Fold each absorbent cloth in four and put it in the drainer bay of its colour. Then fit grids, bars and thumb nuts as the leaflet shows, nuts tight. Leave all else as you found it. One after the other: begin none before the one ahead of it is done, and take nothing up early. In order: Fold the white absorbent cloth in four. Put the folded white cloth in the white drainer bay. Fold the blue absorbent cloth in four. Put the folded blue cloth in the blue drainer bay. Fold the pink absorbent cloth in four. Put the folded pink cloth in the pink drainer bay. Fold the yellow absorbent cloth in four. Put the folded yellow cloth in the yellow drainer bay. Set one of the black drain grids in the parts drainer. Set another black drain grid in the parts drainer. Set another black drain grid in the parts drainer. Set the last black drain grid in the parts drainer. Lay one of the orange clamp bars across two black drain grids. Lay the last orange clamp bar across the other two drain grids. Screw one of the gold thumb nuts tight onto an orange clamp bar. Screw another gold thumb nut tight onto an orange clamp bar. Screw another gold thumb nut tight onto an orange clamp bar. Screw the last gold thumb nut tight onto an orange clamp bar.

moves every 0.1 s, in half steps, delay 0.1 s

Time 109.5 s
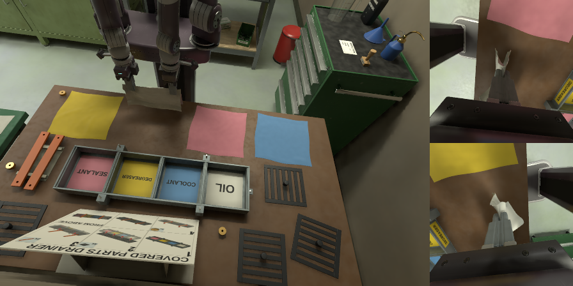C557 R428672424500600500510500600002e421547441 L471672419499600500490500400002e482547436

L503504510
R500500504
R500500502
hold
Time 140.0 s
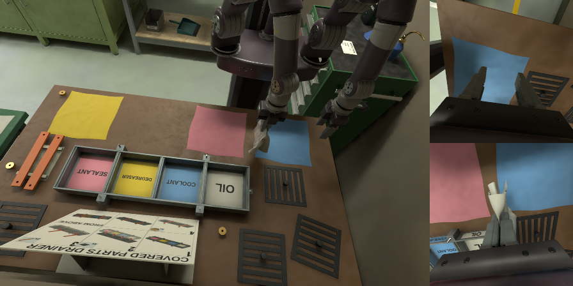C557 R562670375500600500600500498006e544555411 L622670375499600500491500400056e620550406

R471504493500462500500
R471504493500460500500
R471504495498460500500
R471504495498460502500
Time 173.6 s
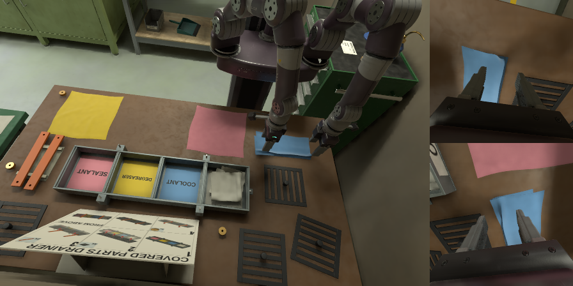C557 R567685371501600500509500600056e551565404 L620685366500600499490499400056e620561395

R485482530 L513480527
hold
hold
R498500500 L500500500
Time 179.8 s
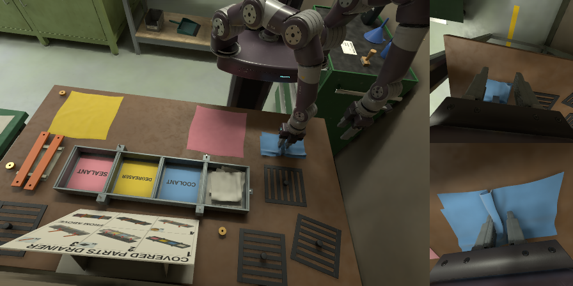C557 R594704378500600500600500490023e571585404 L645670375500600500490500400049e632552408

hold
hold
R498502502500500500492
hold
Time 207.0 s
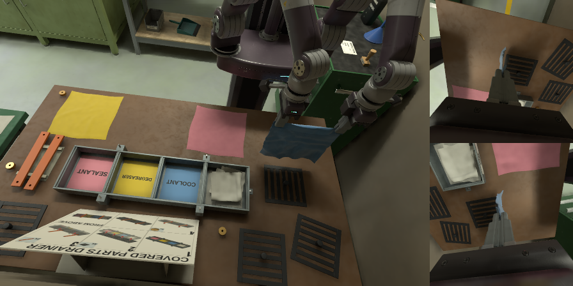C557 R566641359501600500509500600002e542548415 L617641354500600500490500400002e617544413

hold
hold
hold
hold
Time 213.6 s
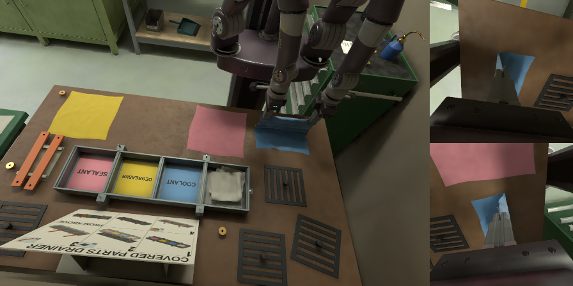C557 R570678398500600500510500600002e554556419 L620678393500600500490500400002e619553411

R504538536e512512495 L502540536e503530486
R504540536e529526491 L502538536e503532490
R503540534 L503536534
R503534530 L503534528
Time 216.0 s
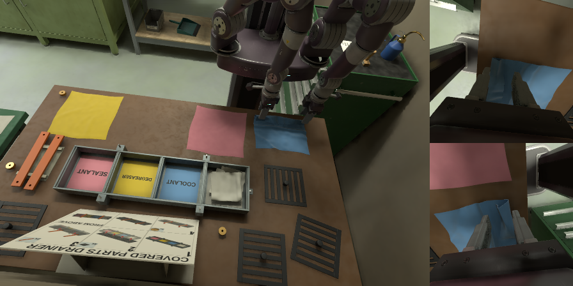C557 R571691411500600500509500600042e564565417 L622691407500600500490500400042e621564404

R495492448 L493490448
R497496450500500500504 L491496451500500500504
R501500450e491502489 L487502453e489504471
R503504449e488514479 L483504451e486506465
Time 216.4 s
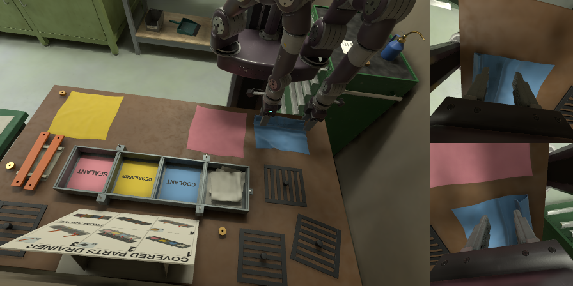C557 R571691401500600500509500600046e560565413 L620691396500600500490500400046e619563401

R507508447e495518474 L481508450
R507510449e501510486 L481510452e484514463
R503508470 L487508471
R501502490500500500506 L495502490498500500505
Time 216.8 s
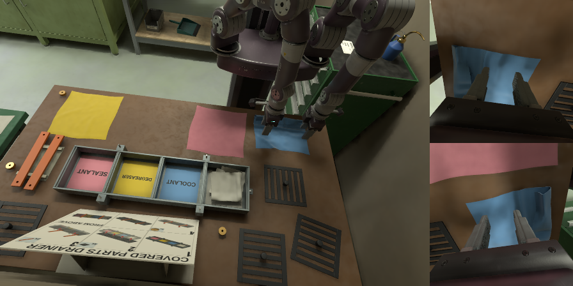C557 R572693391500600501509499600046e559569408 L617693386500600501490501400046e616565394

hold
R500498504498500500496
hold
hold
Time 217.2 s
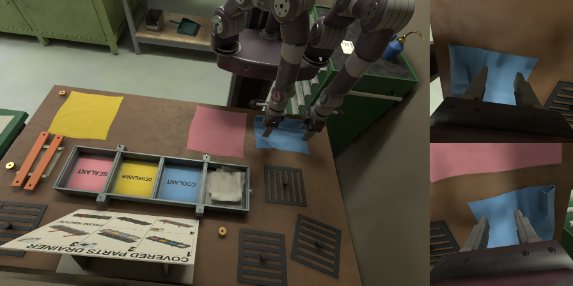C557 R572693391500600500509500600048e559569408 L617693386500600500490500400051e616565394

hold
hold
L498498504500500500503
hold
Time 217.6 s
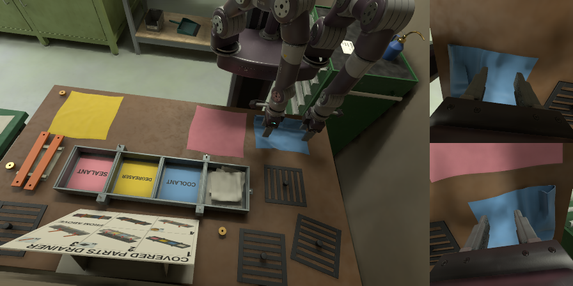C557 R572693391500600500509500600048e559569408 L617693386500600500490500400051e616565394

R499500506500500500496 L499500506500500500493
R501508528 L505508528
R501516552500500500495 L509516551500500500495
R502520562 L510518559
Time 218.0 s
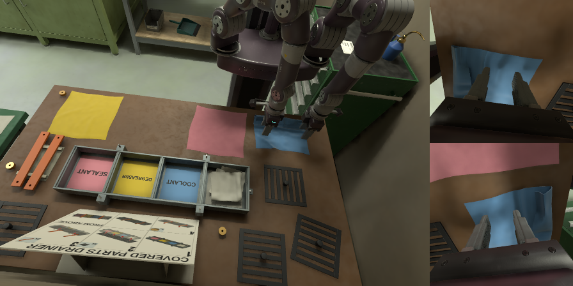C557 R573695396500600500509500600039e561570410 L618695391500600500490500400039e617567394

R502518556500500498495 L510518555500500500496
R500518542 L506518542
R497516530 L505516530
R498514516 L502514516
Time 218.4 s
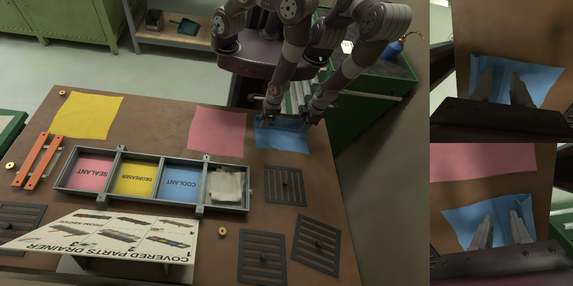C557 R573699405500600500510500600034e565572412 L619699400500600500490500400035e619572393

R499514510 L501514510
R499514506 L501514506
R498514504500500500500 L500514504
R498512502 L498512504
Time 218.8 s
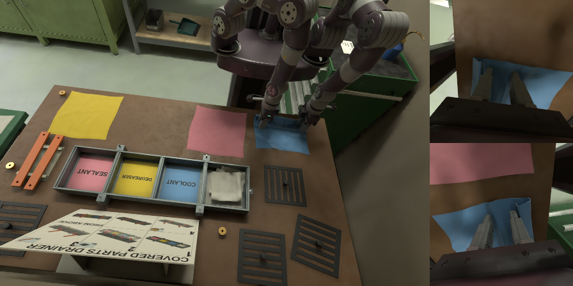C557 R572702406500600500510500600034e566575413 L620702402500600500490500400035e620575391

R498510502 L498510502
Re520504478
R498504502e520502478 L498504502
Re522502478
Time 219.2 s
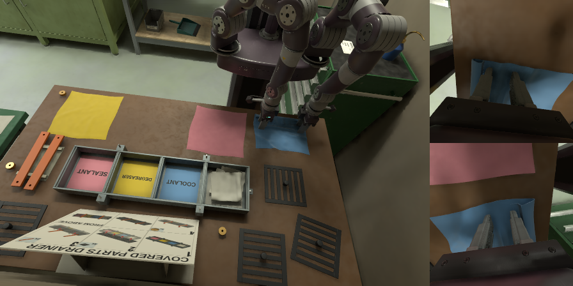C557 R572703406500600500510500600034e566576413 L620703402500600501490501400035e619576390

Re522502478
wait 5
R498506502500500500492 L500504502498500500492
hold
hold
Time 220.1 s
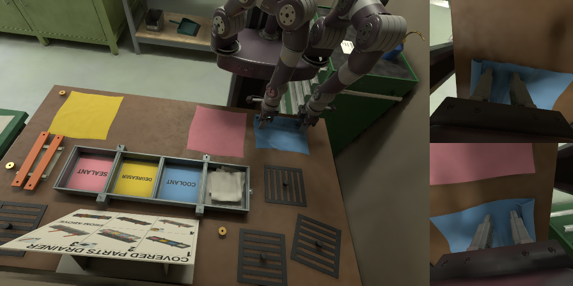C557 R572703406499600501509499600026e566576413 L620703402500600501490501401027e619576391

R498506500498500498500
R498506500498500498493 L498506498498500500493
hold
R498506500500500500493 L500506498498500500492
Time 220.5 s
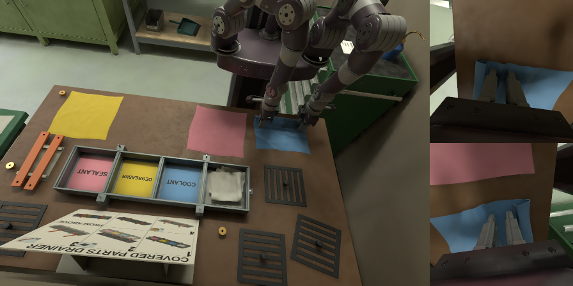C557 R572703406500600500509500600019e565576413 L620703402500600500490500401021e619576391

hold
R498506498498500500495 L500506496500500500495
hold
hold
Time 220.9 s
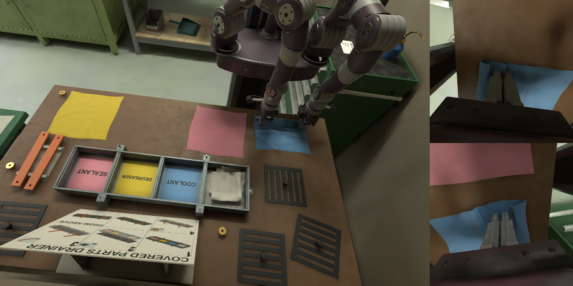C557 R572703406500600500509500600006e566576413 L620703402501600501490501401007e619576390

R500508500500500500495 L498506500498500500495
hold
hold
hold
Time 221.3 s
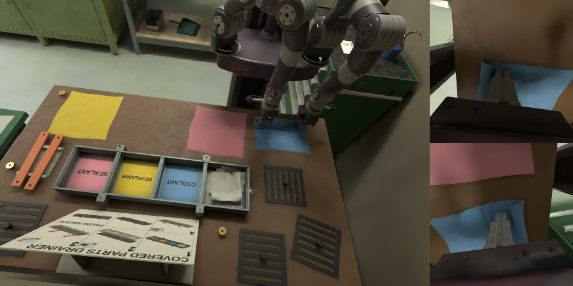C557 R572703406500600501509499600000e566576413 L620703402501600500490500401002e619576391

hold
hold
hold
hold
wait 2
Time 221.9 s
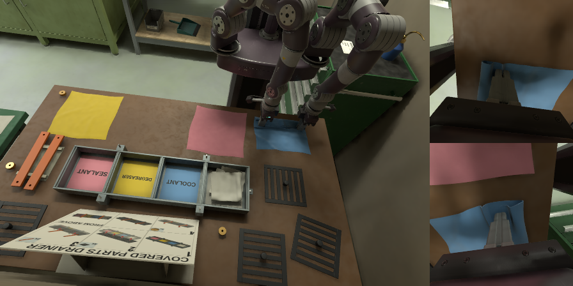C557 R572703406500600501509499600000e566576413 L620703402501600500490500401002e619576391

hold
hold
hold
hold
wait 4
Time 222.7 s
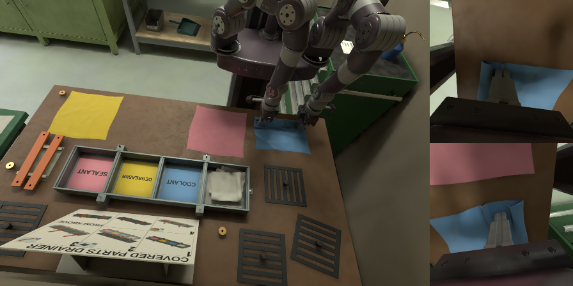C557 R572703406500600501509499600000e566576413 L620703402501600500490500401002e619576391

hold
hold
L500508498
hold
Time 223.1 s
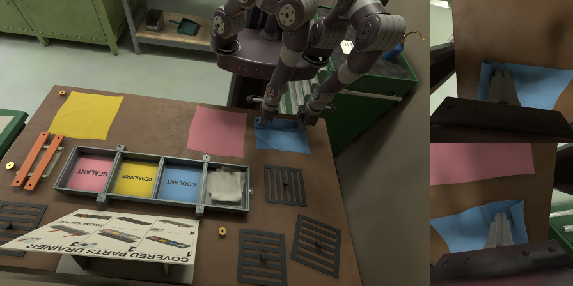C557 R572703406500600501509499600000e566576413 L620703402501600500490500401002e619576391

hold
hold
hold
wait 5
R498508500498500498509 L500506500500500502515
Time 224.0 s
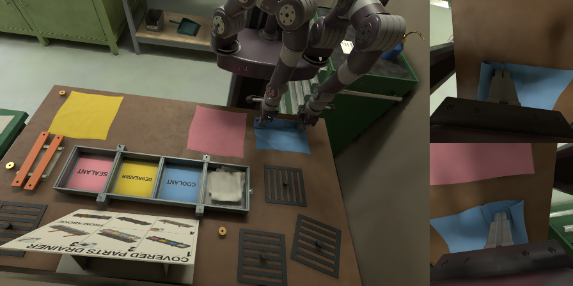C557 R572703406500600501509499600000e566576413 L620703402501600500490500401002e619576391

L500506500500500502507
R500506500
hold
R498506502500502500510 L500506498498500500509
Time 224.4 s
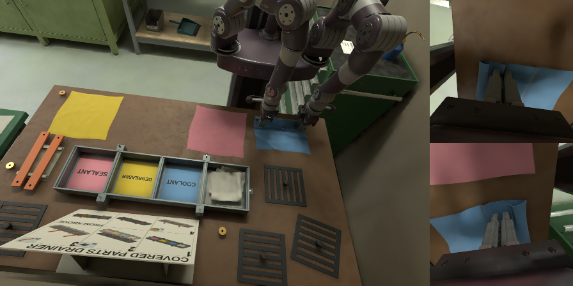C557 R572703406500600500509500600007e565576413 L620703402500600501490501401009e620576391

hold
R498506502500500500500
hold
R498506502500500500509 L498504502498498500509
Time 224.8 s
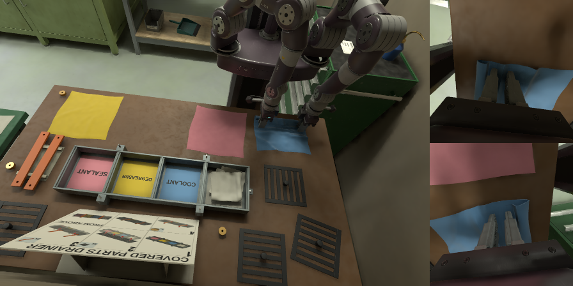C557 R572703406500600500510500600017e565576413 L620703402500600500490500401018e619576391

hold
L500504504500500500500
R498504502
R498504502498500500509 L498504502500500500509
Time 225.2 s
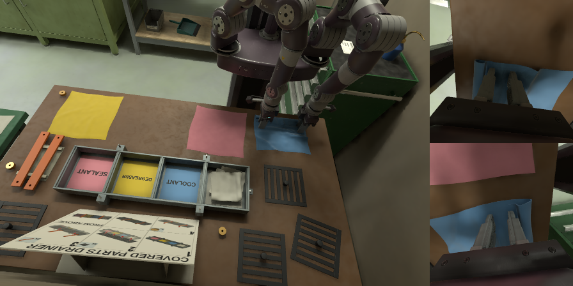C557 R572703406500600500510500600026e565576413 L620703402500600500490500400026e619576391

hold
hold
R498504502500500500500
hold
R498504502502500500500 L500504502502500500500
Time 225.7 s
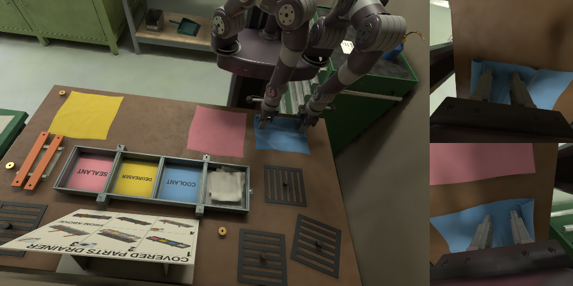C557 R573703406500600500510500600035e565576413 L620703402501600501490501400035e619576391

R498504502504500500500 L500504502504500500500
R498504502504500498500 L498504502504500500500
R498504502504500498500
L498504502502500500500
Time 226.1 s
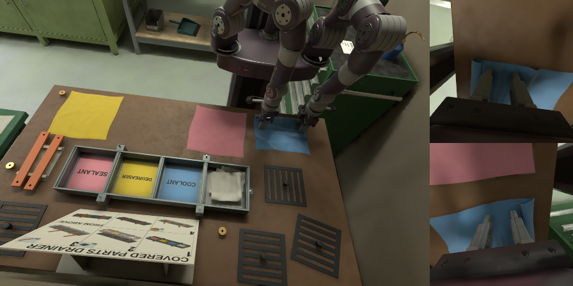C557 R572703406501600503510497600035e562577415 L620703402501600503490503401035e619576390

R498504502
hold
hold
hold
R498504502502500500492 L498504502502500502492
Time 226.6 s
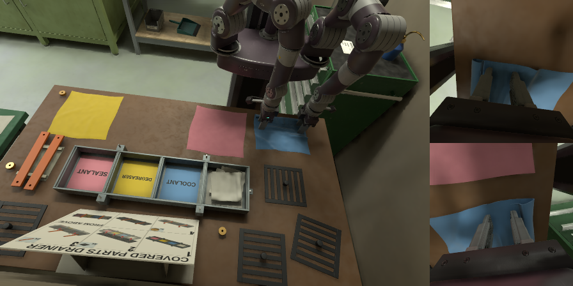C557 R572703406501600503509497600035e562577415 L620703402501600503490503400035e619576390

hold
L500504502502500500500
hold
hold
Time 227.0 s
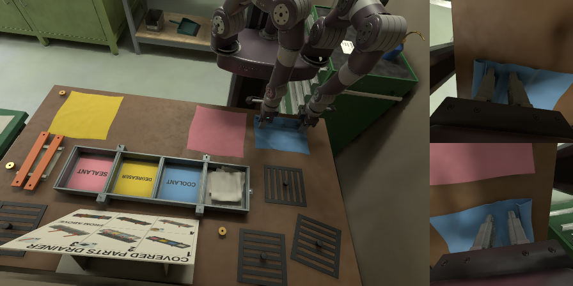C557 R572703406501600503509497600027e562577415 L620703402501600503490503401027e619576390

R498506502502500500493 L498504502502500500493
Re491510513
Re491510509
hold
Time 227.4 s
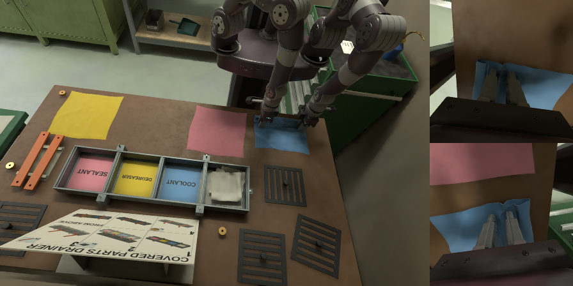C557 R572703406501600503509496599021e561578415 L620703402501600503490503401021e619576390

R498504502500500500492 L500504502500500500493
R498506502
hold
hold
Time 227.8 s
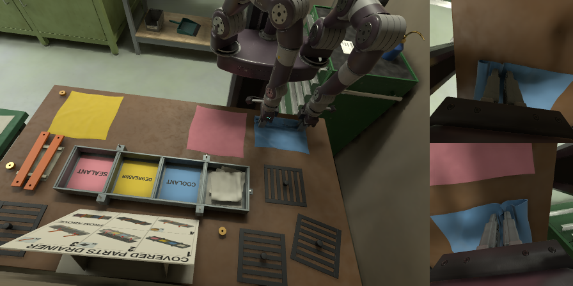C557 R572703406501600503509497600013e561578416 L620703402501600503490503401014e619576390

R498506502502500500495 L500504502502500500494
hold
hold
hold
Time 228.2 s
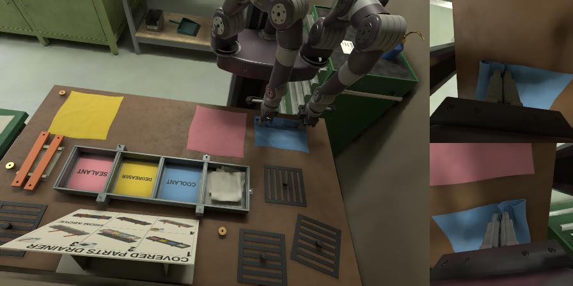C557 R572703406501600504509496599007e561578416 L620703402501600504490504401006e619576390

R500506500500500500495 L498506500500500500495
hold
hold
R498506502
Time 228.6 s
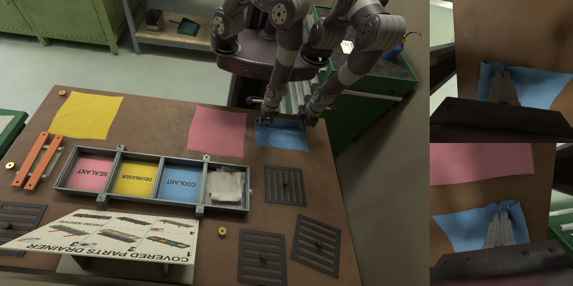C557 R572703406500600504509496599002e561578416 L620703402501600504490504401002e619576390

hold
hold
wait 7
L500506500
hold
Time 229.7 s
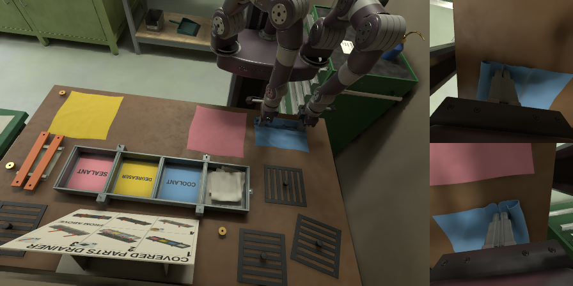C557 R572703406500600504509496599002e561578416 L620703402501600504490504401002e619576390

hold
hold
hold
hold
hold
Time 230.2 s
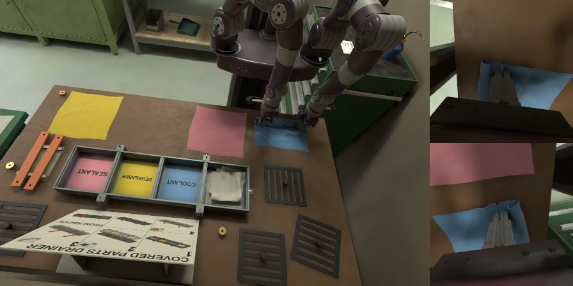C557 R572703406500600504509496599002e561578416 L620703402501600504490504401002e619576390

hold
hold
hold
hold
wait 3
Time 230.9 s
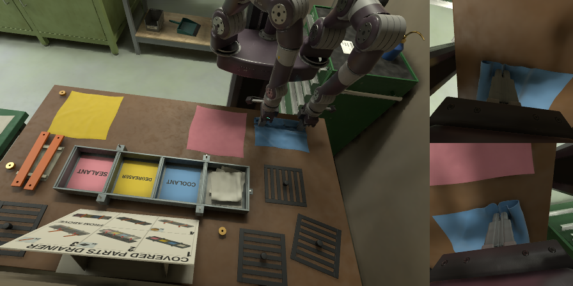C557 R572703406500600504509496599002e561578416 L620703402501600504490504401002e619576390

hold
hold
hold
hold
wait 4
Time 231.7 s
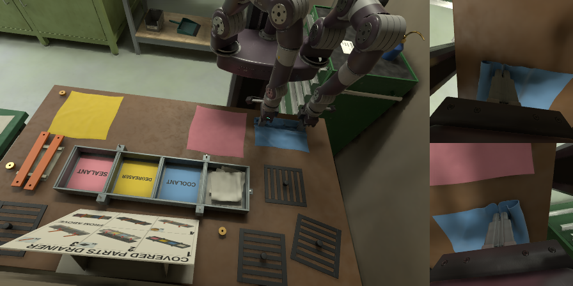C557 R572703406500600504509496599002e561578416 L620703402501600504490504401002e619576390

hold
hold
hold
hold
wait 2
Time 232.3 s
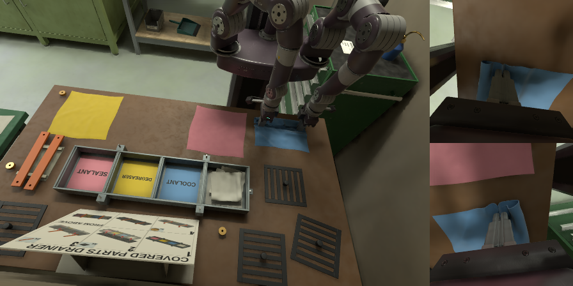C557 R572703406500600504509496599002e561578416 L620703402501600504490504401002e619576390

hold
hold
hold
hold
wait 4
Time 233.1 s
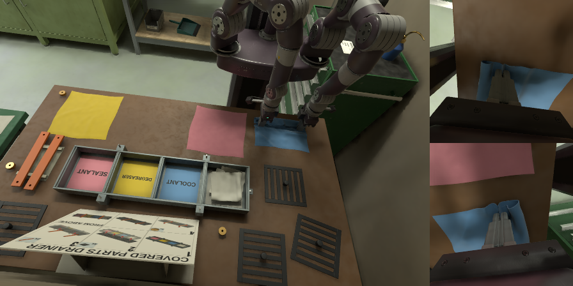C557 R572703406500600504509496599002e561578416 L620703402501600504490504401002e619576390

hold
hold
hold
hold
hold
